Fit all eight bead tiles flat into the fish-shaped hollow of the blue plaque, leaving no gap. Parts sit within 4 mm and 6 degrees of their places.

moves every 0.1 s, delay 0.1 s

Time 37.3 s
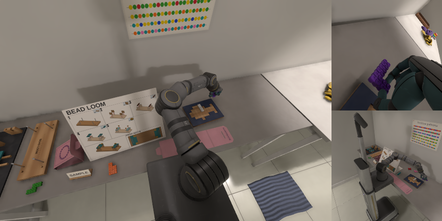C555 R579663396499600500596501527008t515525590i515552592m505537553e502601331

R471500488500551499500
R471501487500550500500
R470501487500550500500
R469502486499550500500
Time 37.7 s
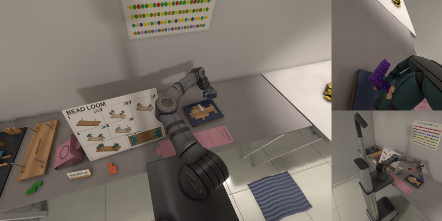C555 R570663392500600500596500472008t515525590i515552592m505537553e502609331

R467503486499550501500
R466505485499549501500
R465506485500546501500
R467510486500538501500
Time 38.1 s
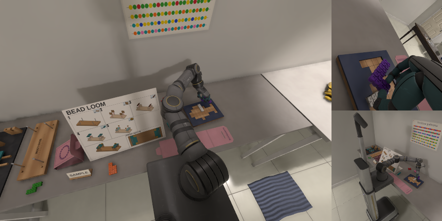C555 R559664388501600500567500426008t515525590i515552592m505537553e508610334

R470516488500528501500
R478519491500517501500
R487519495
R495514497
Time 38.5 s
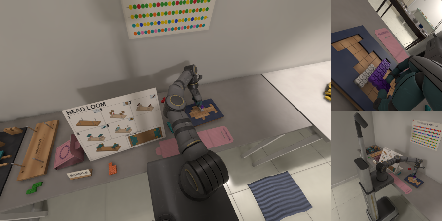C555 R549668384501600500536500407008t515525590i515552592m505537553e510610335

R499508499
R500503500500500501500
hold
hold
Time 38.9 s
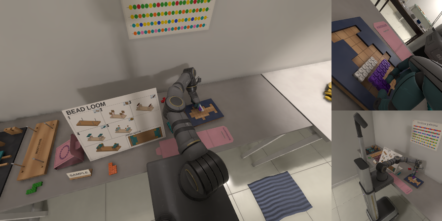C555 R548672383501600500534500406008t515525590i515552592m505537553e510612334

hold
R501503500500499499500
R501506500500498498500
R501508500
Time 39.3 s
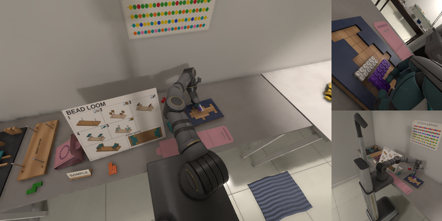C555 R548672383501600500534500406008t515525590i515552592m505537553e510612334

R500508500
R500507500
R500505500
R500504500
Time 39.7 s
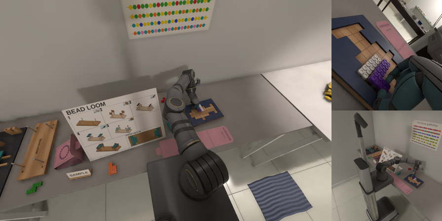C555 R548675383502600500535499407008t515525590i515552592m505537553e510613334

R500503500
hold
Rt499506498i501494497
Rt500502499i501498499
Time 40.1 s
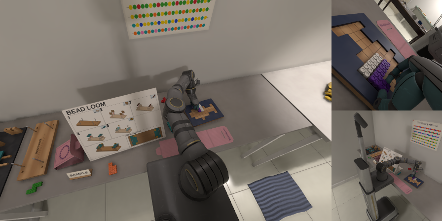C555 R548676383502600500535499407008t515525590i515552592m505537553e510614334

Rt500499500i500501500
Rt500498500
Rt500497500i500502500
Ri500501500
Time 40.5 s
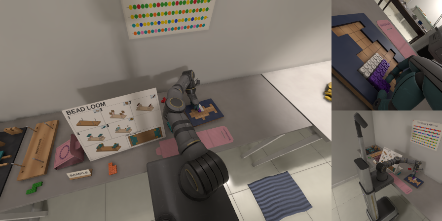C555 R548676383502600500535499407010t515523590i515553592m505537553e510614334

hold
Rt500501500i500502500m500499503
Rm500500505
Rm500499506
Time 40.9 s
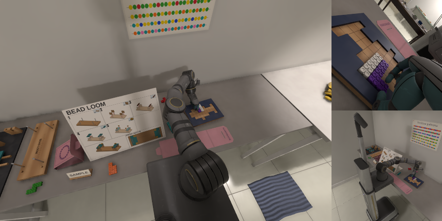C555 R548676383502600500535499407011t515522590i515555592m505537555e510614334

Rm500500505
Rm500500504
Rm500500503
R501497501
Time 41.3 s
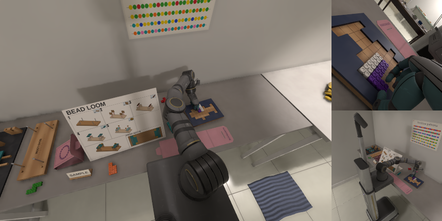C555 R548676383502600500535499407011t515523590i515556592m505537561e510614334

R501492501
R500484501500497500500t499495500i499505499
R500476500500491500500t498491501i498510499
R498470502500481500500t499491501
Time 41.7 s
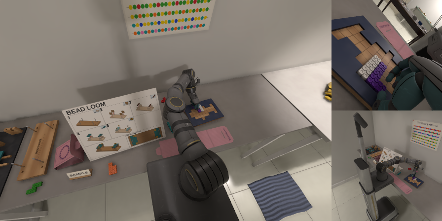C555 R548673384502600500537500407014t514521590i514558592m505536562e510613334

R496467506500470500500t499494500
R493469510500461500500i500502500
R491472514500455500500e465487480
R488477517500452500500e465490477
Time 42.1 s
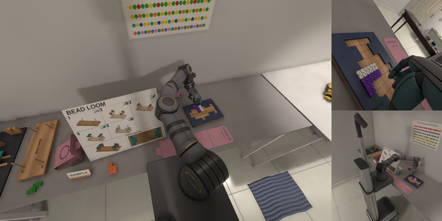C555 R546663386501600501565500424026t513513591i513566591m505536562e502608331

R486481519500451500500e467492476
R484486519500451500500
R484488518500452499500
R483491517500452499500
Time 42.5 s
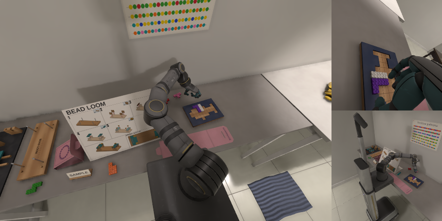C555 R542657392500600501595500468026t513513591i513566591m505536562e491604324

R482493517500452499500
R481494516500451500500
R481495515500451500500e487477479
R480497513500451500500e493471482
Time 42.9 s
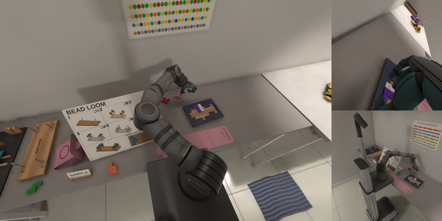C555 R536655397500600501598500522026t513513591i513566591m505536562e484599316

R480498512500452500500
R479498511500452500500
R478499510500452500500
R478500508500451500500
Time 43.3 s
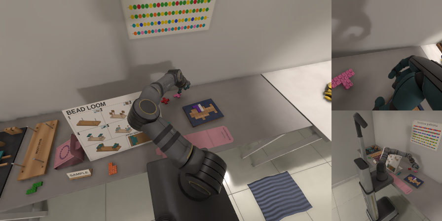C555 R529655401499600500572501569026t513513591i513566591m505536562e483588311

R478501506500451500500
R477501505500451500500
R476500504501451500500
R475500504501451500500e567470512
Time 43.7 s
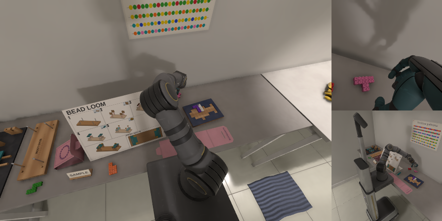C555 R522656403499600499526501596026t513513591i513566591m505536562e497570312

R475500503501451500500
R474503502501451500500
R474506500501451500500
R474510498501451501500
